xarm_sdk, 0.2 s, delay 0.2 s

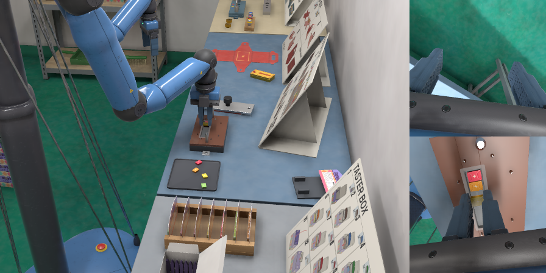R 471 -40 55, 0 0 -100, 86 -51 0, 18. L 445 457 134, 0 0 -100, 0 100 0, 94. Base. Camera -133 -1442 965, 33 78 -54, 92 -40 -1
right.set_servo_cartesian([471.0, -40.0, 54.7, 179.8, 0.0, 59.4])
right.set_gripper_position(161)
left.set_servo_cartesian([445.0, 457.3, 134.5, 180.0, 0.0, -180.0])
left.set_gripper_position(850)
base.move(0.0, 0.0, 0.0)

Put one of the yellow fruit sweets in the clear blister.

right.set_servo_cartesian([471.2, -40.2, 49.6, 179.8, 0.0, 59.5])
right.set_gripper_position(129)
base.move(0.0, 0.1, 0.0)
